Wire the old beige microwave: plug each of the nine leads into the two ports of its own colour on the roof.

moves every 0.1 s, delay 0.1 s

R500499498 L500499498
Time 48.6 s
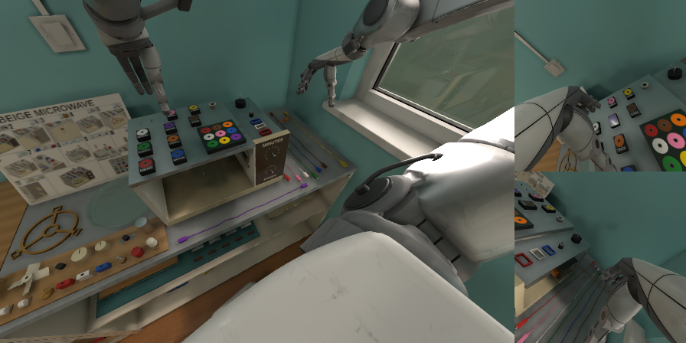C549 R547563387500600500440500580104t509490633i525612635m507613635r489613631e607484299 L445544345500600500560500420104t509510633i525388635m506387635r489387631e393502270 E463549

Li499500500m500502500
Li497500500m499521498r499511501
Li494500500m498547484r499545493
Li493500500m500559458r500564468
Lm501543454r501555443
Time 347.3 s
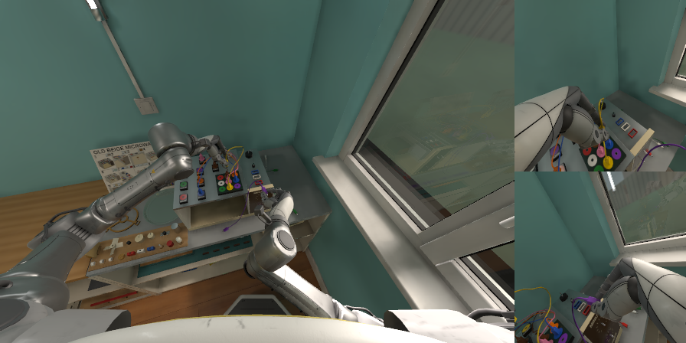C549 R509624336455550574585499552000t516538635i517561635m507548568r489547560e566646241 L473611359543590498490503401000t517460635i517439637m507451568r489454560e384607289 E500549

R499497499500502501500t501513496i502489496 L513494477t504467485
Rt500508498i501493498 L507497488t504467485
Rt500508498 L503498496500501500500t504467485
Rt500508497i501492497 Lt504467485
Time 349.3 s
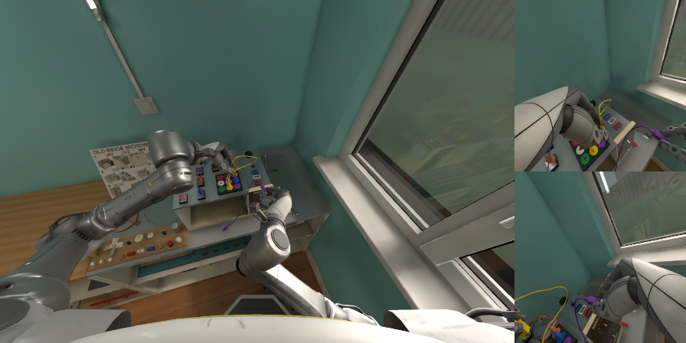C549 R508622336457550575587500550001t516538635i517562635m507548569r489546561e564646241 L478610351543590495484502401000t517460635i517439637m507451568r489454560e384607288 E500549

Rt500509498 L501500500500515500500t504467485
Rt500509498 L501500501500516500500t504467485
Rt500509497 L501499502500517500500t504467485
Rt500509497 L501499501500518500500t504467485
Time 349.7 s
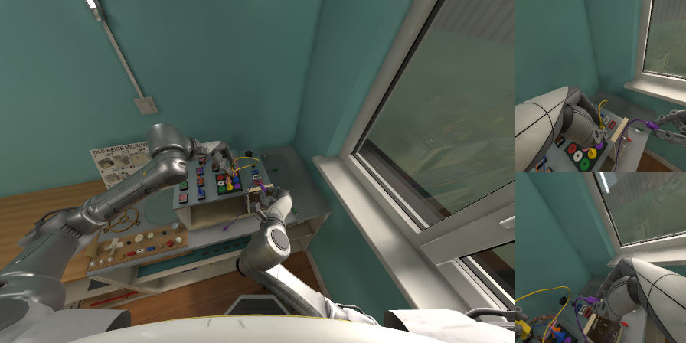C549 R508622336457550575587500550001t516538635i517562635m507548569r489546561e564646241 L478610351541590485463502407000t517460635i517439637m507451568r489454560e380601290 E500549

Rt500509497 L502500501500518500500t504467485
Rt500509498 L502500501500517499500t504467485
Rt500509498 L501500501500517500500t504467485
Rt500509498 L501499501500517500500t504467485
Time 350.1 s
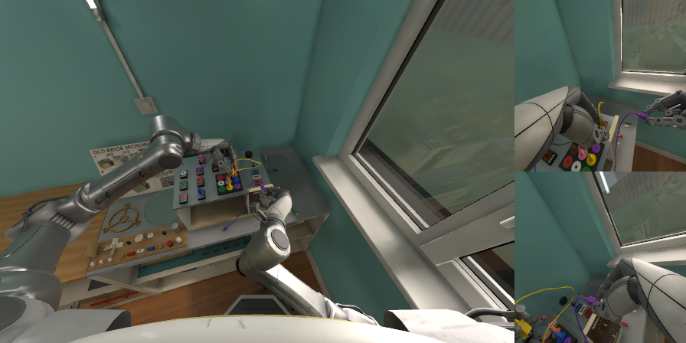C549 R508622336457550575587500550001t516538635i517562635m507548569r489546561e564646241 L478610352536590475440502420000t517460635i517439637m507451568r489454560e378595294 E500549

Rt500509497 L502499501500517500500t504467485
Rt500509497 L502499500500516500500t504467485
Rt500509497 L502499500500513500500t504467485
Rt500509498 L502500500500510500500t504467485
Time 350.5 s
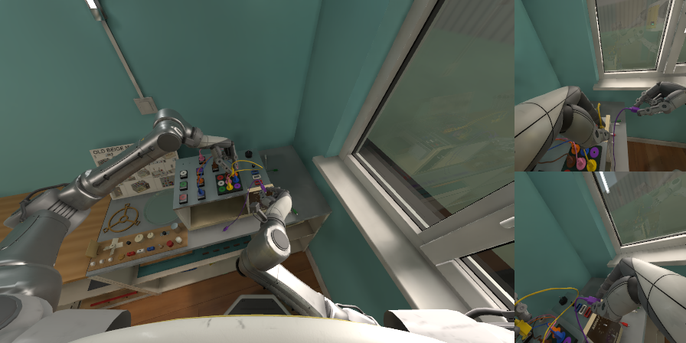C549 R508622336457550575587500550001t516538635i517562635m507548569r489546561e564646241 L478611352529590467422502437000t517460635i517439637m507451568r489454560e380591298 E500549

Rt500509498 L502499499500506500500t504467485
Rt500509498 Lt504467485
Rt500509497 Lt504467485
Rt500509497 Lt504467485
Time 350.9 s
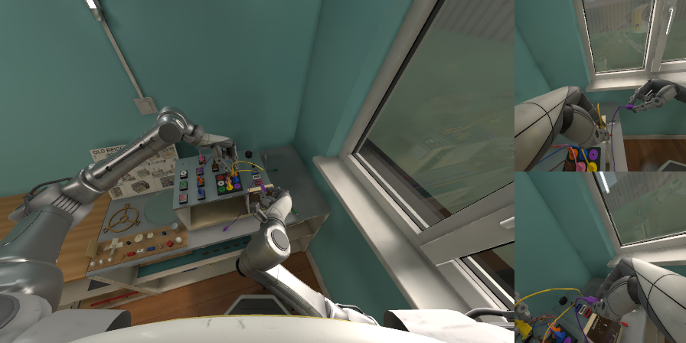C549 R508622336457550575587500550001t516538635i517562635m507548569r489546561e564646240 L478611352527590465418502443000t517460635i517439637m507451568r489454560e380591300 E500549

Rt500509497 Lt504467485
Rt500509497 L499500502500498500500t504467485
Rt500509498 L497502508500496500500t504467485
Rt500509498 L492504516500493500500t504467485
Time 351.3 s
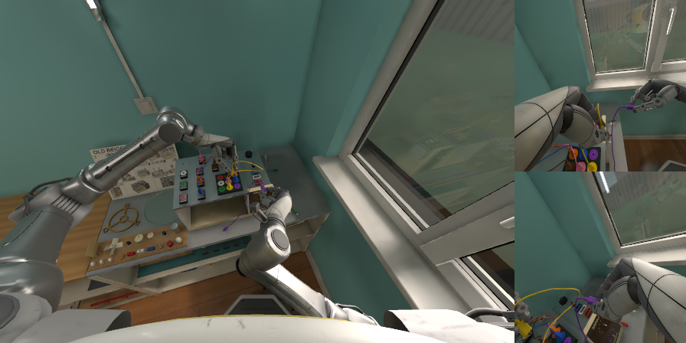C549 R508622336457550575587500550001t516538635i517562635m507548569r489546561e564646241 L477611353527590466419502441000t517460635i517439637m507451568r489454560e380591299 E500549

Rt500509498 L487507525500488499500t504467485
Rt500509497 L483509533500484499500t504467485
Rt500509497 L481510536500483500500t504467485
Rt500509497 L482510537500483500500t504467485
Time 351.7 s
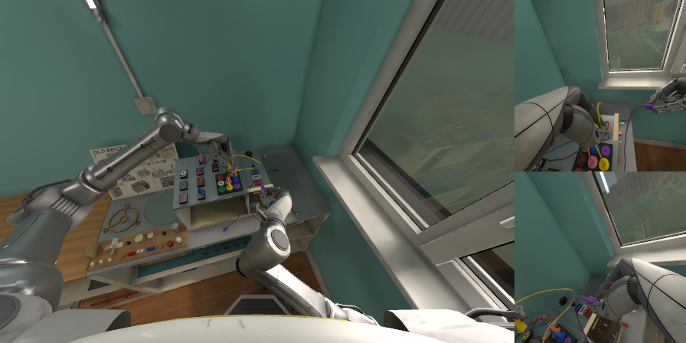C549 R508622336457550575587500550001t516538635i517562635m507548569r489546561e564646241 L471614365534589470431502428000t517460635i517439637m507451568r489454560e380592298 E500549

Rt500509497 L482510537501483500500t504467485
Rt500509498 L482510537501482500500t504467485
Rt500509498 L481509537501482500500t504467485
Rt500509498 L481509537500482499500t504467485
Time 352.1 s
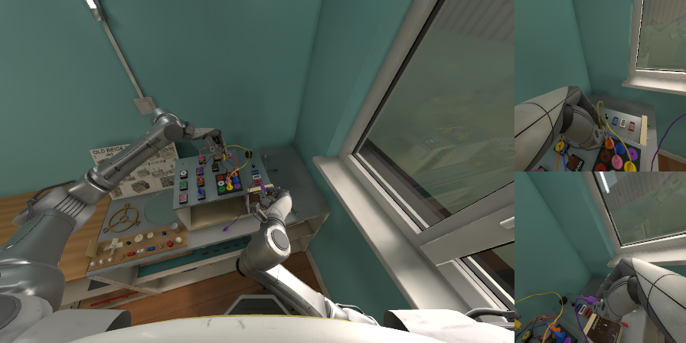C549 R508622336457550575587500550001t516538635i517562635m507548569r489546561e564646240 L463619382541589479451502413000t517460635i517439637m507451568r489454560e382594299 E500549

Rt500509497 L482510537500482499500t504467485
Rt500509497 L482510537501482500500t504467485
Rt500509497 L482509537501482500500t504467485
Rt500509497 L482509537501483500500t504467485
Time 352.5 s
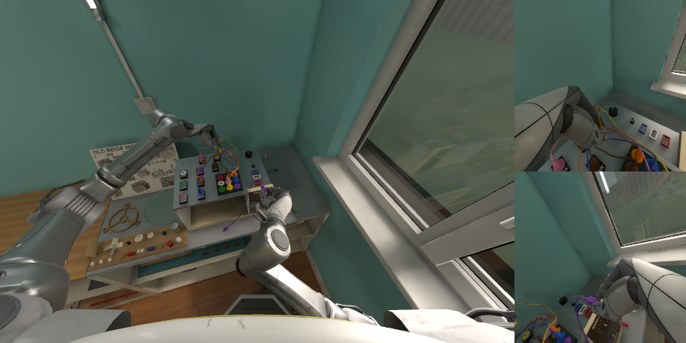C549 R508622336457550575587500550001t516538635i517562635m507548569r489546561e564646240 L455624398546588490475502403000t517460635i517439637m507451568r489454560e387596301 E500549

Rt500509498 L483509535501483500500t504467485
Rt500509498 L486507529501485500500t504467485
Rt500509498 L491504521501489500500t504467485
Rt500509497 L495501512501494501500t504467485
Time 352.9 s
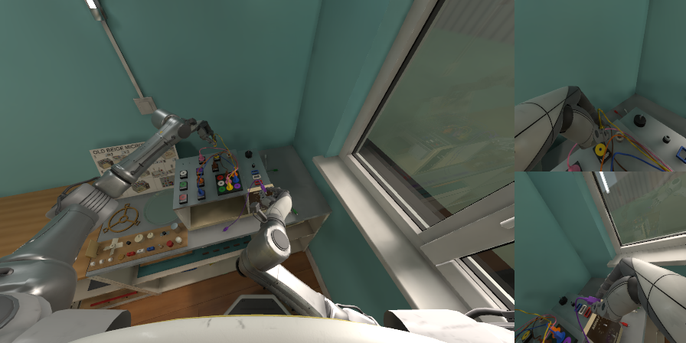C549 R508622335457550575587500550001t516538635i517562635m507548569r489546561e564646240 L448628412548588500496502400000t517460635i517439637m507451568r489454560e392597305 E500549

Rt500509497 Lt504467485
Rt499509497 Lt504467485
Rt499509497 L501499498500499500500t504467485
Rt499509498 Lt504467485
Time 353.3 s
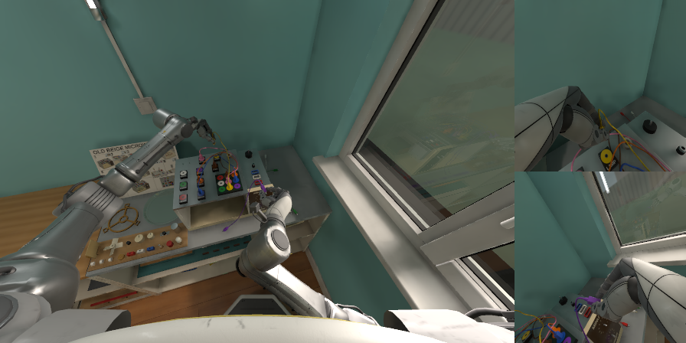C549 R508622335457550575587500550001t516538635i517562635m507548569r489546561e564646240 L447628415547588502500502400000t517460635i517439637m507451568r489454560e393597305 E500549

Rt499509498 Lt504467485
Rt499509498 Lt504467485
Rt499509497 L501502498t504467485
Rt499509497 L501507496t504467485
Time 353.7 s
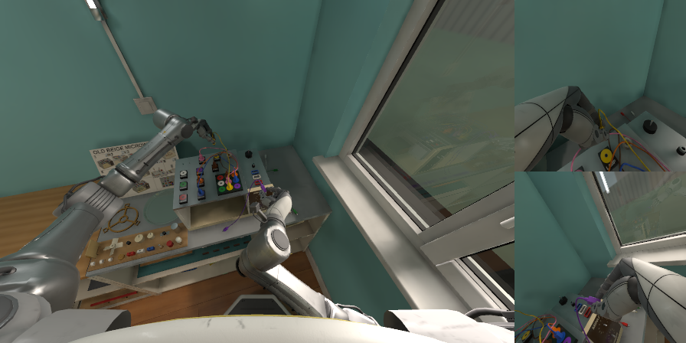C549 R508622335457550575587500550001t516538635i517562635m507548569r489546561e564646240 L447628415548588502500502400000t517460635i517439637m507451568r489454560e393598305 E500549

Rt499509497 L501515494t504467485
Rt499509497 L501524494t504467485
Rt499509497 L501528495t504467485
Rt499509498 L501527496t504467485
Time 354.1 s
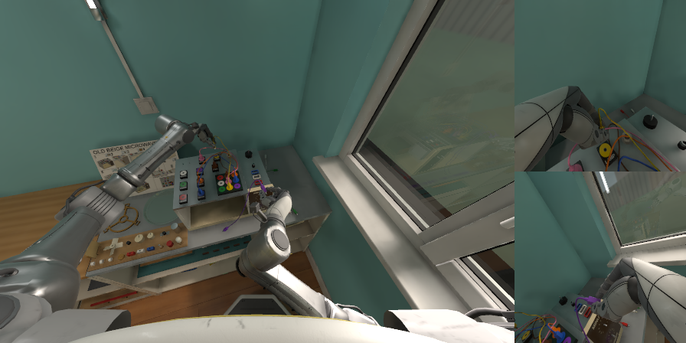C549 R508622336457550575587500550001t516538635i517562635m507548569r489546561e564646240 L447637413548588502500502400000t517460635i517439637m507451568r489454560e394602303 E500549

Rt499509498 L501521498t504467485
Rt499509498 L501515498t504467485
Rt499509497 L501510498t504467485
Rt499509497 L501505498t504467485
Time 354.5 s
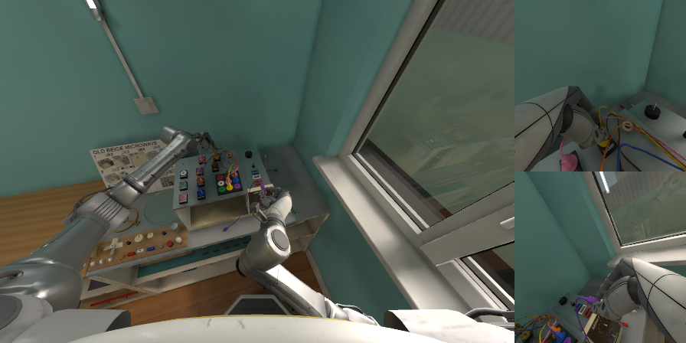C549 R508622336457550575587500550001t516538635i517562635m507548569r489546561e564646240 L447645413548588502500502400000t517460635i517439637m507451568r489454560e396605301 E500549

Rt499509497 L501505498t504467485
Rt499509497 Lt504467485
R501500500t499509497 L501504499t504467485
Rt499509498 Lt504467485
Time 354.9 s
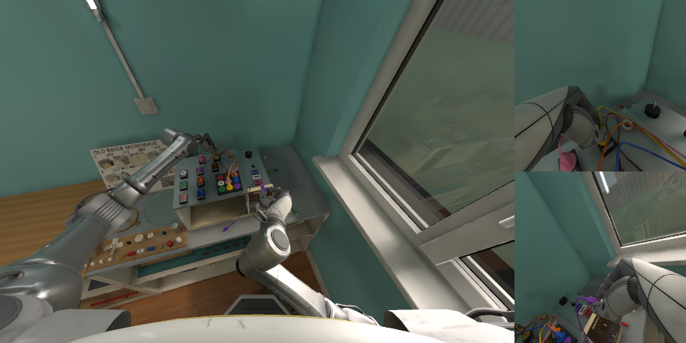C549 R508622336457550575587500550001t516538635i517562635m507548569r489546561e564646241 L447646413548588502500503400000t517460635i517439637m507451568r489454560e396605302 E500549

Rt499509498 Lt504467485
Rt499509498 Lt503470487i506531485m500500501r500500501
Rt499509497 Lt501486494i503515493m500500502r500501505
Rt499509497 Lt499504499i500496498m500500506r500501506
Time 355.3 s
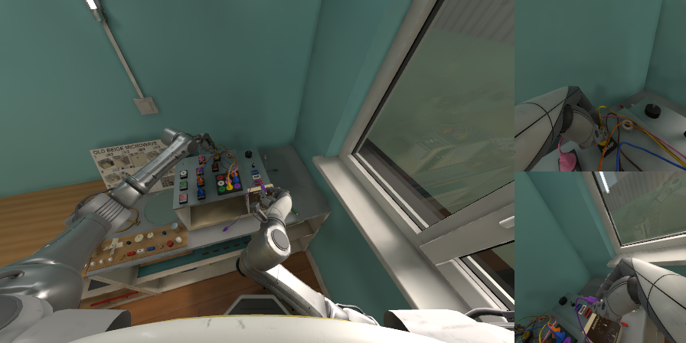C549 R508622336457550575587500550001t516538635i517562635m507548569r489546561e564646241 L447646413548588502500503400000t517460635i517439637m507451568r489454561e396605302 E500549

Rt499509497 Lt498510500i499489499m500501507r500503508
Rt499509497 Lt498512500i498488499r500502507
Rt499509497
Rt499509498 Lt499503500i499497500m499500502
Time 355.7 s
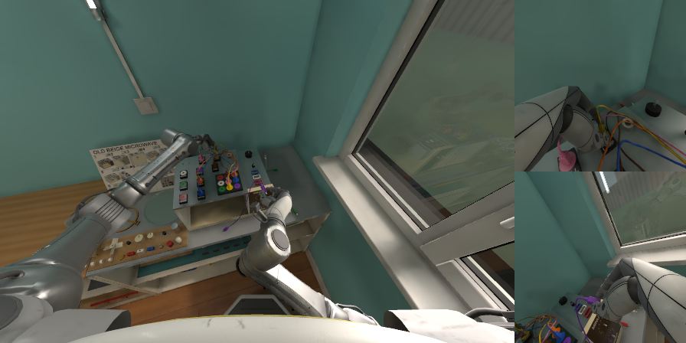C549 R508622336457550575587500550001t516538635i517562635m507548569r489546561e564646240 L447647413548588502500502400014t515470634i516428635m507452575r489457570e396605301 E500549

Rt499509498 Li500501501m499500502
Rt499509498 Lt500499500m500500502
Rt499509497 L501498499m500500502
Rt499509497 L501496499m500500502
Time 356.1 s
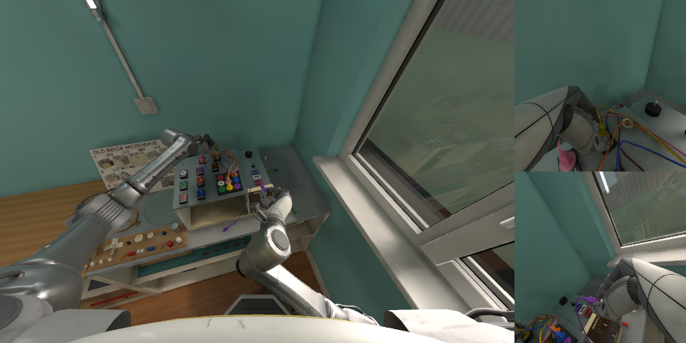C549 R508622335457550575587500550001t516538635i517562635m507548569r489546561e564646240 L447647413548588502500502400015t515471634i516427636m507453577r489457571e396605301 E500549

Rt499509497 L500492499m500500502
Rt499509497 L500489499m500500502
Rt499509497 L500489499
Rt499509498 L500492499
